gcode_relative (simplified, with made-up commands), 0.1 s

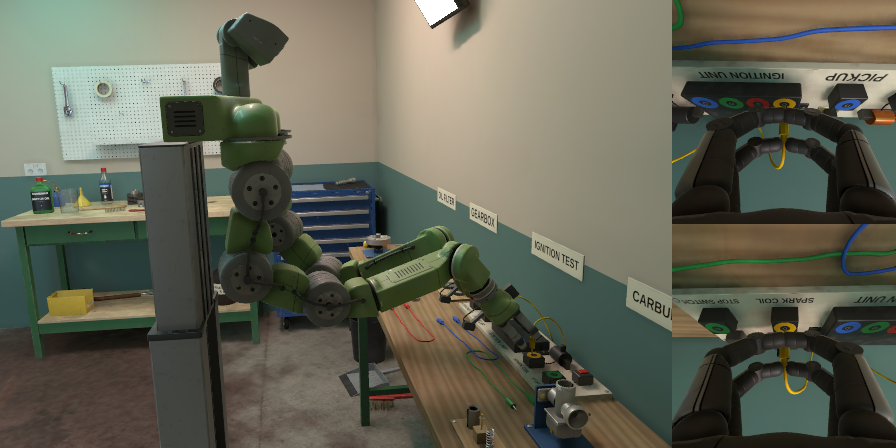R 660 -135 72, 64 -2 -77, 1 100 -3, 0, tips 18 -4 130, 18 5 131, -18 9 131, -18 -9 131. L 661 59 71, 65 -1 -76, 1 100 0, 0, tips 18 4 131, 18 -5 132, -18 -9 131, -18 9 131. Base. Camera 147 -1241 585, 8 98 -20, 100 -8 -3

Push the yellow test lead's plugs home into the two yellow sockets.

T1 G91 G1 X1.0 Y0.1 Z-1.2
T2 G91 G1 X0.4 Y-0.2 Z-1.0
